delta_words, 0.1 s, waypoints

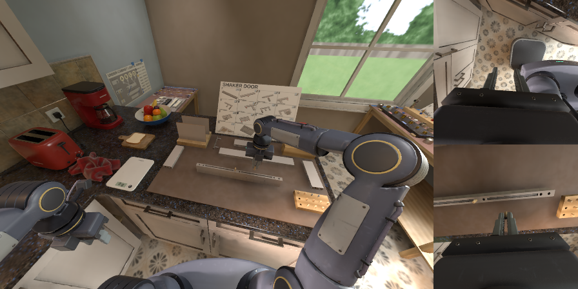R 183 524 450, 0 100 0, 98 0 -22, 6. L -337 473 132, 0 100 0, 100 0 4, 36. Base. Head -2 41. Camera 1599, 0 66 75, 100 0 0

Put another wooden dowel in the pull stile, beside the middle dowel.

R left 31 down 15 away 18 tipaway 0 close 6 L right 0 tipaway 0 B500501500
